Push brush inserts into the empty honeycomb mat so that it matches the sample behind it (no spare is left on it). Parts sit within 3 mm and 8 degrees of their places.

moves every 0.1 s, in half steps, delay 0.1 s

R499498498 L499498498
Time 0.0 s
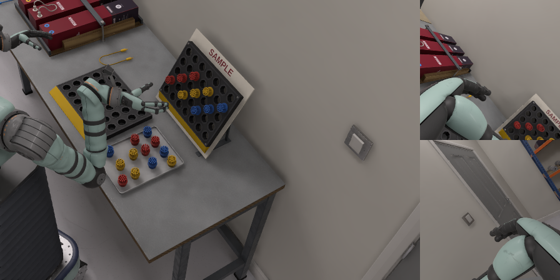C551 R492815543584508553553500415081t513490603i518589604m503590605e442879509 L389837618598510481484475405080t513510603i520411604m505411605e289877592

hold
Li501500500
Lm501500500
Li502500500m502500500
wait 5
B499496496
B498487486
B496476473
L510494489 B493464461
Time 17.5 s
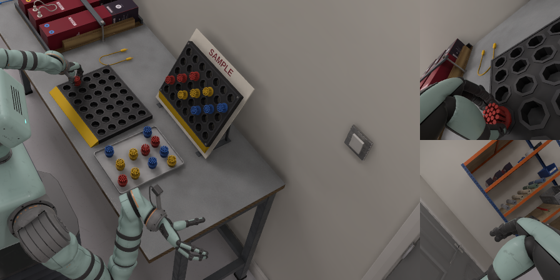C551 R527815421599508507507500400081t513490603i518589604m503590605e467879414 L406912648504600502457503410021t513478604i520444605m505444605e342834586

L498492497500532500500t503475491
L499494498500538500500
L499496498500536500500t501475491
L499502498500528500500
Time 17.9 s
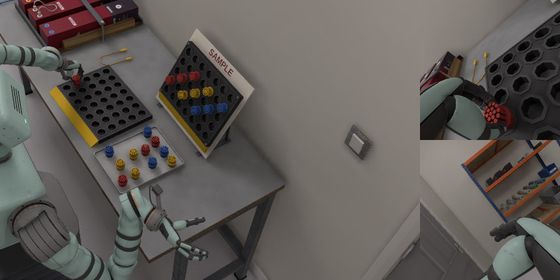C551 R527815421599508507507500400081t513490603i518589604m503590605e467879414 L406911648504600501439503421021t515478604i520443605m505445605e343830587

L500512496500518500500
L500522496
L500532496
L500536496499502503500
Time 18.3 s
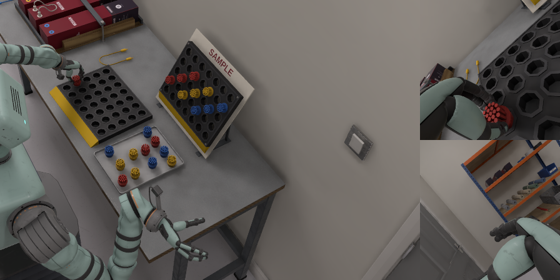C551 R527815420599508507507500400081t513490603i518589604m503590605e467879414 L406912648505600500429504430021t515478604i520444605m505445604e344832588

L498542497
L498540497
L498532497t500480493i499510497m500509497
L498514497t500493498i500503499m500503499
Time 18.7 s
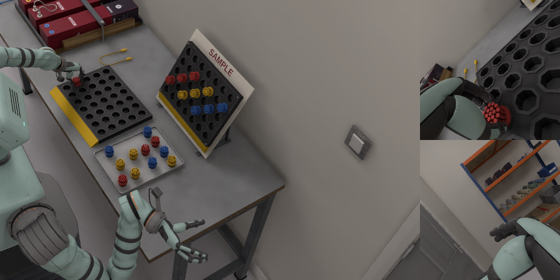C551 R527815419599508507507500400081t513490603i518589604m503590605e467879414 L406914648505600501429504430021t515478604i520444605m505445604e345834587

L498500497t500501500i500499500m500499500
L498498497t500502500i500499500m500499500
Lt500502500i500498500m500498500
L498496494t500501500i500498500m500497501
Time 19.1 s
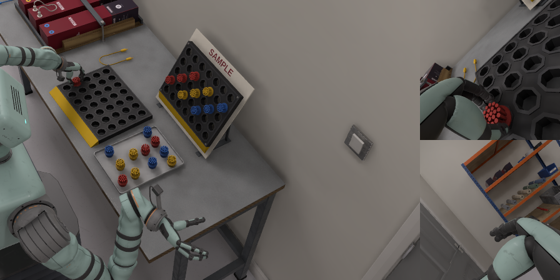C551 R528815421599508507507500400081t513490603i518589604m503590605e467879414 L406914648504600500428503430024t515480604i520442605m505445604e345833587

Lt500503500i500496500m500495501
L500494496
L500484496i500499500m500497500
L500468496502500499500t499501500
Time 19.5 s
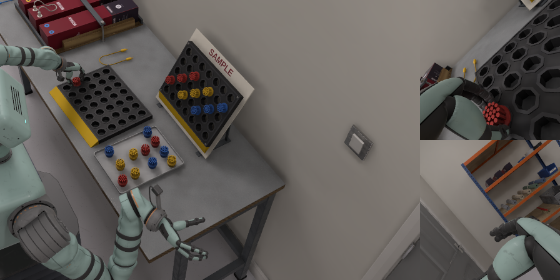C551 R527815421599508507507500400081t513490603i518589604m503590605e467879414 L406914648504600500428503430030t515483604i520439605m505440604e344832587

L505448482512502497500t498501500m500499500
L514438463522506498500t498502501i500498501m500497501
L527444435527510494500t498502500e443498477
L536454415532512491500e433544462
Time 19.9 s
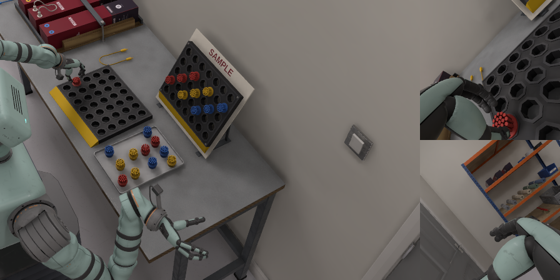C551 R527815421599508507507500400081t513490603i518589604m503590605e467879414 L408905645505600509427509432033t514484604i520438605m505438605e339824587

L539464409534510490500i499499500
L543474404530510488500
L545486400526510488500
L546494397521510489500
